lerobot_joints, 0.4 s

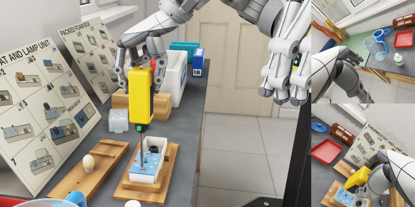R joints 112 37 -93 84 -96 96 -66, 637 -53 241, 0 1 -100, 66 -75 -1, 36, tips 14 23 134, 25 75 136, 6 75 135, -11 47 60. L joints 63 54 -18 120 63 -115 55, 618 270 339, 0 0 -100, -100 0 0, 104, tips 9 10 133, 25 -112 135, 6 -113 135, -11 -113 131. Torso joints 581. Base. Camera 947 449 443, -52 -76 -38, -82 57 0
{"right_j1.pos": 112.2, "right_j2.pos": 37.4, "right_j3.pos": -93.2, "right_j4.pos": 84.1, "right_j5.pos": -96.0, "right_j6.pos": 95.7, "right_j7.pos": -66.1, "right_grip.pos": 35, "right_thumb_x.pos": 14.0, "right_thumb_y.pos": 23.0, "right_thumb_z.pos": 134.1, "right_index_x.pos": 25.0, "right_index_y.pos": 74.8, "right_index_z.pos": 135.6, "right_middle_x.pos": 6.4, "right_middle_y.pos": 75.3, "right_middle_z.pos": 135.3, "right_ring_x.pos": -10.6, "right_ring_y.pos": 47.0, "right_ring_z.pos": 60.0, "left_j1.pos": 62.5, "left_j2.pos": 53.5, "left_j3.pos": -17.8, "left_j4.pos": 120.3, "left_j5.pos": 62.6, "left_j6.pos": -115.4, "left_j7.pos": 54.8, "left_grip.pos": 100, "left_thumb_x.pos": 8.8, "left_thumb_y.pos": 9.9, "left_thumb_z.pos": 133.1, "left_index_x.pos": 24.9, "left_index_y.pos": -112.5, "left_index_z.pos": 134.8, "left_middle_x.pos": 6.5, "left_middle_y.pos": -112.6, "left_middle_z.pos": 135.3, "left_ring_x.pos": -11.4, "left_ring_y.pos": -113.3, "left_ring_z.pos": 131.3, "t1.pos": 580.9, "forward.pos": 0.0, "left.pos": 0.0, "turn_left.pos": 0.0}

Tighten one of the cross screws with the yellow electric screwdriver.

{"right_j1.pos": 112.0, "right_j2.pos": 37.1, "right_j3.pos": -93.4, "right_j4.pos": 84.0, "right_j5.pos": -96.2, "right_j6.pos": 95.5, "right_j7.pos": -66.0, "right_grip.pos": 20, "right_thumb_x.pos": 13.1, "right_thumb_y.pos": 55.1, "right_thumb_z.pos": 124.1, "right_index_x.pos": 23.5, "right_index_y.pos": 58.4, "right_index_z.pos": 131.5, "right_middle_x.pos": 6.6, "right_middle_y.pos": 61.1, "right_middle_z.pos": 130.1, "right_ring_x.pos": -10.6, "right_ring_y.pos": 46.4, "right_ring_z.pos": 60.1, "left_j1.pos": 62.6, "left_j2.pos": 53.5, "left_j3.pos": -17.9, "left_j4.pos": 120.2, "left_j5.pos": 62.6, "left_j6.pos": -115.4, "left_j7.pos": 54.7, "left_grip.pos": 100, "left_thumb_x.pos": 8.8, "left_thumb_y.pos": 9.9, "left_thumb_z.pos": 133.1, "left_index_x.pos": 24.9, "left_index_y.pos": -112.5, "left_index_z.pos": 134.8, "left_middle_x.pos": 6.5, "left_middle_y.pos": -112.6, "left_middle_z.pos": 135.3, "left_ring_x.pos": -11.4, "left_ring_y.pos": -113.3, "left_ring_z.pos": 131.3, "t1.pos": 580.6, "forward.pos": 0.0, "left.pos": 0.0, "turn_left.pos": 0.0}
